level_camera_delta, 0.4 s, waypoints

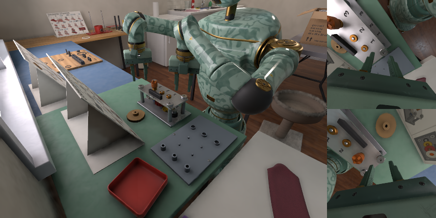R -110 320 675, -1 100 0, -97 -1 -23, 41. L 75 319 576, -1 100 0, 98 1 -22, 39. Base. Camera 461, -1 59 81, 100 1 0

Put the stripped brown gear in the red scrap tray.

R471468572500451500539 L433491498500403499500 B500500500
